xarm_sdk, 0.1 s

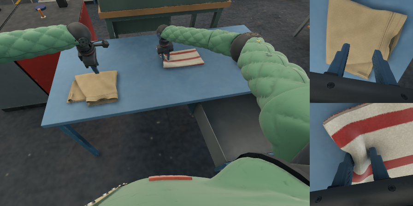R 974 -277 817, 0 -14 -99, -1 -99 14, 28. L 762 163 999, 22 0 -98, -98 2 -22, 41. Base. Head -12 55. Camera 136 -14 1514, 55 -12 -83, -21 -98 0
right.set_servo_cartesian([973.9, -276.8, 817.4, 172.1, -0.1, -0.7])
right.set_gripper_position(219)
left.set_servo_cartesian([762.1, 162.6, 998.8, -167.5, 0.3, -90.9])
left.set_gripper_position(316)
base.move(0.0, 0.0, 0.0)
head.move(-12.0, 55.0)

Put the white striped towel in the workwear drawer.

right.set_servo_cartesian([973.2, -279.8, 813.9, 171.5, 0.1, -0.4])
right.set_gripper_position(192)
left.set_servo_cartesian([762.3, 162.6, 998.9, -167.5, 0.3, -90.9])
base.move(0.1, 0.1, 0.0)
